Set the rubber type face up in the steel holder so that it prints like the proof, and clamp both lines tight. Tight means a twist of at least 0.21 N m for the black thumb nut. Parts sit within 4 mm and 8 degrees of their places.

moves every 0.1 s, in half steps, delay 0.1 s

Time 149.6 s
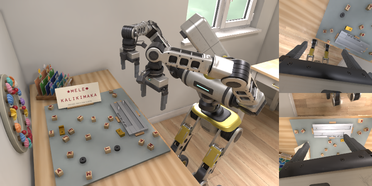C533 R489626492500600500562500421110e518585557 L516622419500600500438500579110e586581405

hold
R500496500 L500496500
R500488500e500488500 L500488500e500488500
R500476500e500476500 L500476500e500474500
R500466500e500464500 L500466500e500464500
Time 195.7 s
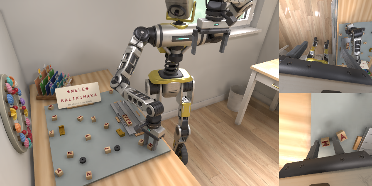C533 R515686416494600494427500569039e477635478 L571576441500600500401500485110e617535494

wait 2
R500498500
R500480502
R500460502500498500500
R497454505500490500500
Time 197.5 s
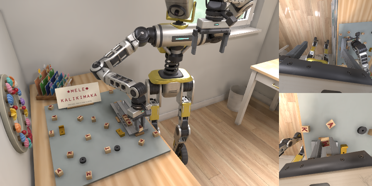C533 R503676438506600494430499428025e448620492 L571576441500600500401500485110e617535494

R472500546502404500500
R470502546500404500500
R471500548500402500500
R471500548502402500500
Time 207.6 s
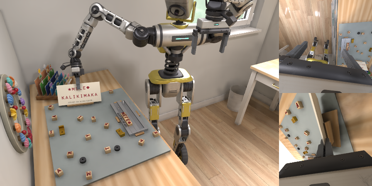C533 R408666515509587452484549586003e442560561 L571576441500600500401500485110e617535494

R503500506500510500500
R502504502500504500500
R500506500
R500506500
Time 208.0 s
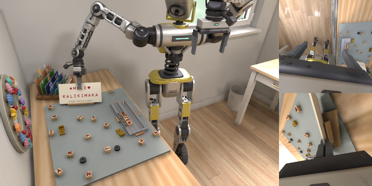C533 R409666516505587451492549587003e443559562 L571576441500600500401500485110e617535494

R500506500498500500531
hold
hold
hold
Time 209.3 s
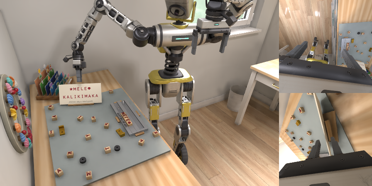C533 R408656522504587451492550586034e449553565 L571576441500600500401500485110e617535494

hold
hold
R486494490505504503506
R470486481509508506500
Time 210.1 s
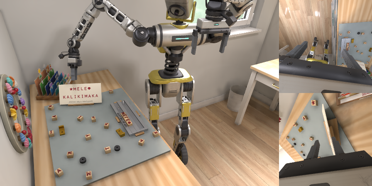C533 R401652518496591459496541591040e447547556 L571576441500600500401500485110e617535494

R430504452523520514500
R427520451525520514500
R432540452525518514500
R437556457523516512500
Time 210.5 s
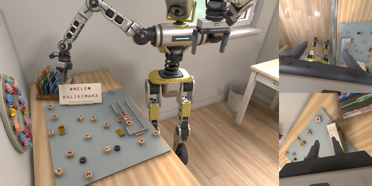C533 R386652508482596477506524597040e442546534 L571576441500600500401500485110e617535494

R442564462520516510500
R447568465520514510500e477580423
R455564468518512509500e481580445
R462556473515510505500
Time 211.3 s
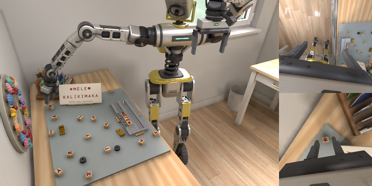C533 R367676494471595506522500598040e434575507 L570576441500600500401500485110e617535494

R498514498
R500508498
hold
hold
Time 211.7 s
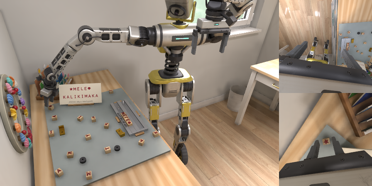C533 R366680494470595507523500597040e433579507 L571576441500600500401500485110e617535494

R500500500
hold
R500502500
R500514500
R500526500
R500528502
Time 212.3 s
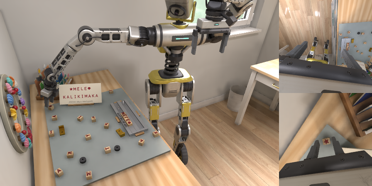C533 R366681494470595507523500597040e433580507 L571576441500600500401500485110e617535494

R498520500
R500512500
R500504500500500500460
hold
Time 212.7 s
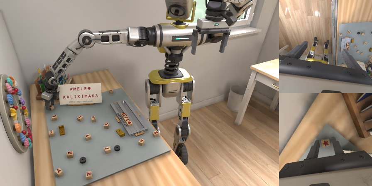C533 R366685494470595507523500597040e432584509 L570576441500600500401500485110e617535494

hold
hold
R500498500
R500482500
R502462500
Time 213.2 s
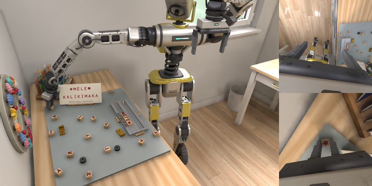C533 R366685494470595507523500597025e432584509 L571576441500600500401500485110e617535494

R507452497500490500500
R515456495500478500500
R527472495500458500500
R543486492500438500500
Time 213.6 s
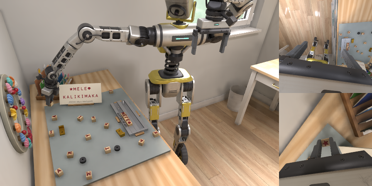C533 R368677493470595504515500599025e434574507 L571576441500600500401500485110e617535494

R555496489500422500500
R562500486500412500500
R566502485500408500500
R568502485500408500500
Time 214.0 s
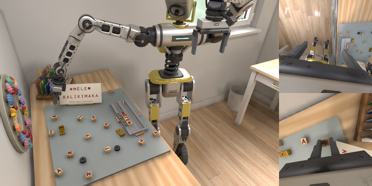C533 R379675491471595488461500592025e434565516 L571576441500600500401500485110e617535494

R570500484500408500500
R570500484500406500500
R573500486502404500500
R573500488500404500500
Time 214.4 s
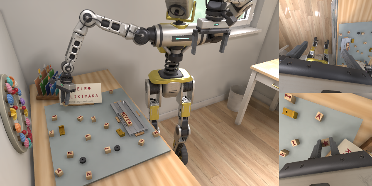C533 R394675488485595473411500546025e433564531 L571576441500600500401500485110e617535494

R575500490500404500500
R574500492500404500500
R574500494502404500500
R572500494500404498500
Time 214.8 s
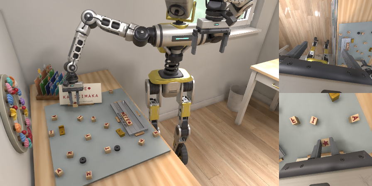C533 R410675486507595470403499476025e433567540 L571576441500600500401500485110e617535494

R572500494500404498500
R573500496500404500500
R571500497500404500500
R567500499500406500500
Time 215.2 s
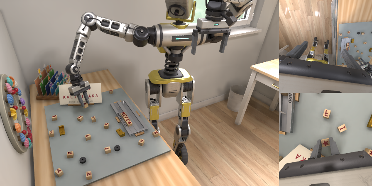C533 R426675485525595482443500418025e432570540 L570576441500600500401500485110e617535494

R567500499500406500500
R567500499502404500500
R565500500502404500500e493524475
R563500498500406500500
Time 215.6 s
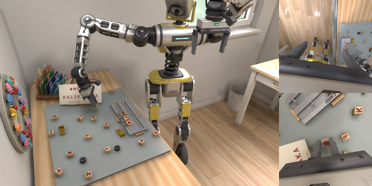C533 R440675485530595504512500401025e431573535 L571576441500600500401500485110e617535494

R563500498500406500500
R563502498500406500500
R560502497500406500500
R558500495500406500500
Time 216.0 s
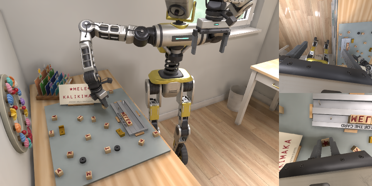C533 R454675485520595523574500433025e430578528 L571576441500600500401500485110e617535494

R560500495502406500500
R560500493502408500500
R553502492500414500500
R546504493500424500500
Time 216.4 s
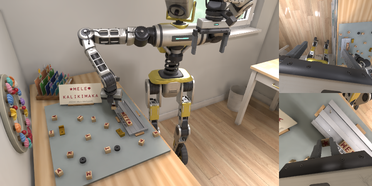C533 R467675484500595531600500498025e430587517 L571576441500600500401500485110e617535494

R534508496500446500500
R522514496500466500500
R512518498500482500500
R506520499500492500500
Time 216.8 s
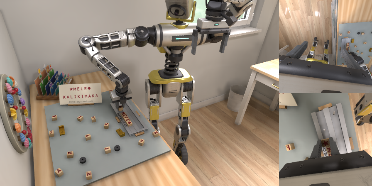C533 R475677483487595528591500541025e432594510 L571576441500600500401500485110e617535494

R502516500
R500510500
hold
hold
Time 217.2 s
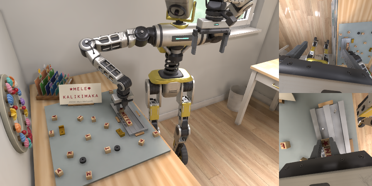C533 R475680482486595528590500544025e433596508 L571576441500600500401500485110e617535494

hold
R500504498
R501506496
R503510495
R503512493
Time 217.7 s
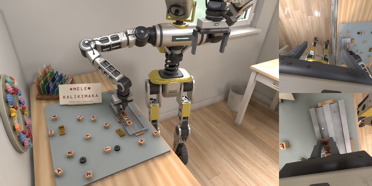C533 R476681482486595528590500544025e433597508 L571576441500600500401500485110e617535494

R503512493
R503508495
R502504498
hold
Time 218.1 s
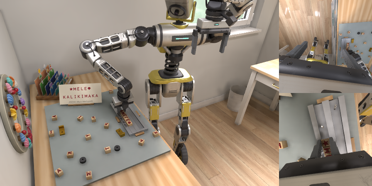C533 R476683481486595528590500544025e434599506 L571576441500600500401500485110e617535494

hold
R502504498500500500513
hold
R500502498
hold
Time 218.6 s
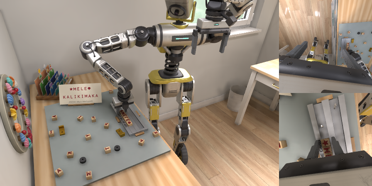C533 R476684481486595528590500544038e434599506 L571576441500600500401500485110e617535494

R500492500
R500480500
R503470495498504498500
R506470489498514498500
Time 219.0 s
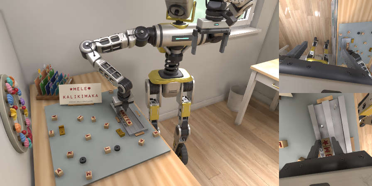C533 R476682481486595528590500544038e434598506 L571576441500600500401500485110e617535494

R514478477496532499503
R525488459494552499500
R534496445491570498500
R538500434490584500500
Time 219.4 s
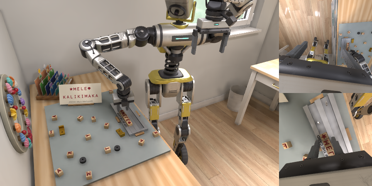C533 R479677475493596527598501522038e434597506 L571576441500600500401500485110e617535494

R541500427488592500503e513510471
R540500423488592502503
R538500423489592506500
R537502426489594508500
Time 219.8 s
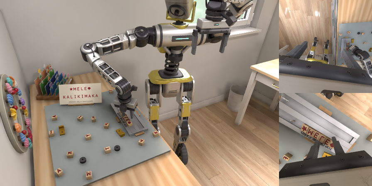C533 R488677460508598518591500458041e437600500 L571576441500600500401500485110e617535494

R534500424491594508500
R534500424492594510500
R535500426494594511500
R535500426496594511500
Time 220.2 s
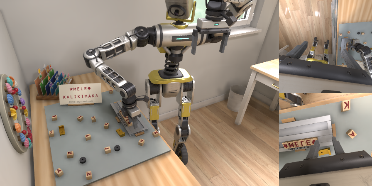C533 R496677443510599505542501409041e442606492 L570576441500600500401500485110e617535494

R531500431498588511500
R527502440500578510500
R522508453500562508500
R514516469501542506500
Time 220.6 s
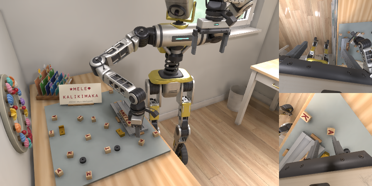C533 R503677427502600500473500404041e455612479 L571576441500600500401500485110e617535494

R507518484500522502500
R503514493500510500500
hold
hold
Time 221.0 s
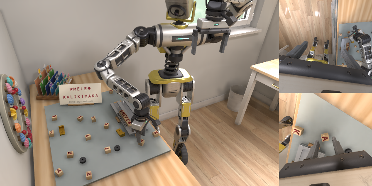C533 R505680424500600500458500409041e457614477 L571576441500600500401500485110e617535494

R500502500
hold
hold
R500512500500502500500
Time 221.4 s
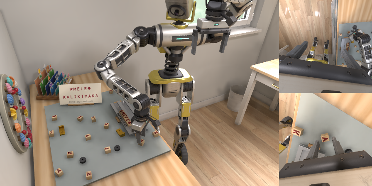C533 R505681424500600500458500409041e457614477 L571576441500600500401500485110e617535494

R500524500
R500526500
R500520500
R500512500
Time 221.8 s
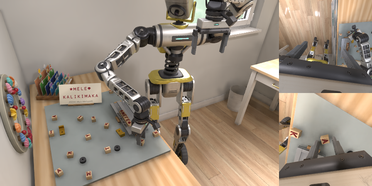C533 R505685424500600500457500410041e458616478 L571576441500600500401500485110e617535494

R500506500498500500460
hold
hold
hold
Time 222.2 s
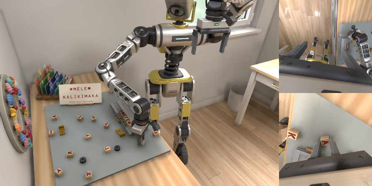C533 R505686424500600499457500410025e458616478 L571576441500600500401500485110e617535494

R500498502
R500480502
R500462502500502500500
R500454508500506500500
R498458519502514500500
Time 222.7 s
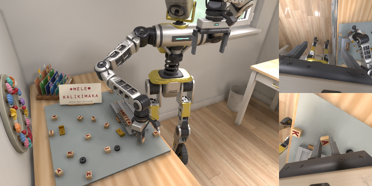C533 R505681425500600499456500410025e457615478 L571576441500600500401500485110e617535494

R499472537502528500500
R498488555500540500500
R496498574500548500500
R495500580500554500500
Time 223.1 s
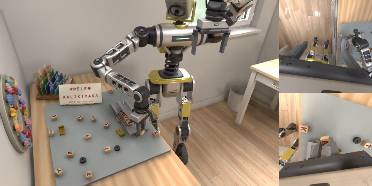C533 R504676434500600499437500423025e452612482 L571576441500600500401500485110e617535494

R496502576502552500500
R498504564502546500500
R499510545500534500500
R499516529500520500500
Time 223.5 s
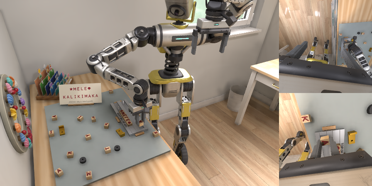C533 R504677449500600500413500450025e445611490 L571576441500600500401500485110e617535494

R501520514502510500500
R499520504
R500516502
R500508500
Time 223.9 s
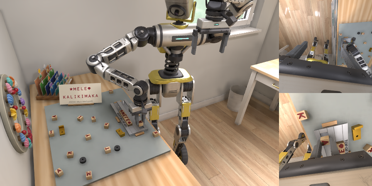C533 R503681452500600500410500456025e444612492 L571576441500600500401500485110e617535494

hold
hold
R500500500
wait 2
R502502498
R503506495
R505510495
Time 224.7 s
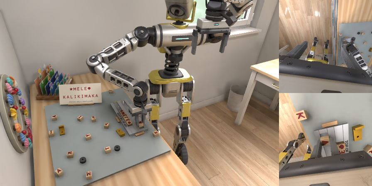C533 R504681452500600500410500456025e445613491 L571576441500600500401500485110e617535494

R505514495
R503512493
R503508493
hold
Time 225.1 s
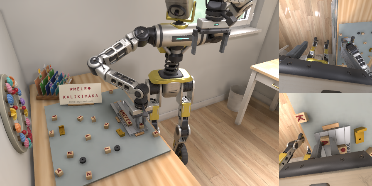C533 R504684451500600500410500456025e446614490 L571576441500600500401500485110e617535494

hold
hold
R500502500500500500513
hold
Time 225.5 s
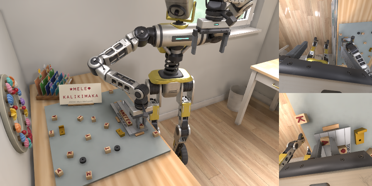C533 R505684450500600500410500456026e446614490 L571576441500600500401500485110e617535494

hold
hold
R500492500
R500478500e495486497
R503470495e498484492
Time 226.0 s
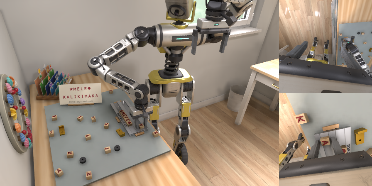C533 R505684450500600500410500456038e446614490 L571576441500600500401500485110e617535494

R513470491
R531476482500500500503
R551486468
R561496460
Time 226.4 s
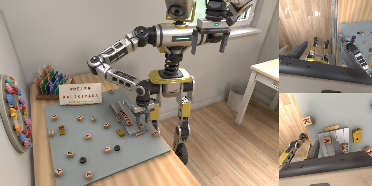C533 R508678448500600500410500456041e448613487 L570576441500600500401500485110e617535494

R565500457
R554506465
R538514474
R520518486
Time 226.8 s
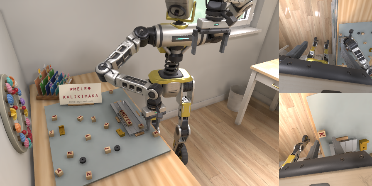C533 R521678440500600500410500456041e460618477 L571576441500600500401500485110e617535494

R509514494
R504508499
R502504500
hold
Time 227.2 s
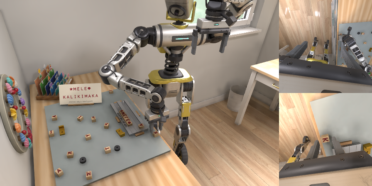C533 R524681438500600500410500456041e463619476 L570576441500600500401500485110e617535494

hold
hold
R498514500500502500500
R498526500500504500500
